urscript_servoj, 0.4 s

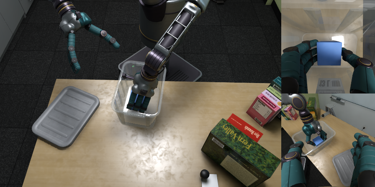R joints 89 9 -17 125 68 70 -64, 198 -703 362, 82 -4 -58, -4 -100 1, 202, tips 0 -120 232, 37 116 235, 0 117 235, -37 117 235. L joints -41 95 35 53 -42 58 24, 380 -604 77, -21 -16 -96, -61 79 0, 82, tips 0 60 232, 37 -50 234, 0 -50 234, -37 -50 234. Torso joints 134. Camera 947 -1079 1177, -43 38 -82, 68 73 -2
servoj([1.5519, 0.1503, -0.2978, 2.1836, 1.1877, 1.2262, -1.1172]) # right
rq_move(0) # right
set_thumb([0.000, -0.120, 0.232]) # right
set_index([0.037, 0.116, 0.235]) # right
set_middle([0.000, 0.117, 0.235]) # right
set_ring([-0.037, 0.117, 0.235]) # right
servoj([-0.7182, 1.6549, 0.6193, 0.9318, -0.7297, 1.0150, 0.4180]) # left
rq_move(152) # left
set_thumb([0.000, 0.060, 0.232]) # left
set_index([0.037, -0.050, 0.234]) # left
set_middle([0.000, -0.050, 0.234]) # left
set_ring([-0.037, -0.050, 0.234]) # left
set_torso([0.134])

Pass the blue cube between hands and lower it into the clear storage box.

set_index([0.037, 0.117, 0.235]) # right
set_middle([0.000, 0.116, 0.235]) # right
set_ring([-0.037, 0.116, 0.235]) # right
servoj([-0.7190, 1.6648, 0.6161, 0.9249, -0.7299, 1.0101, 0.4143]) # left
rq_move(171) # left
set_thumb([0.000, 0.033, 0.227]) # left
set_index([0.037, -0.034, 0.231]) # left
set_middle([0.000, -0.034, 0.231]) # left
set_ring([-0.037, -0.034, 0.231]) # left
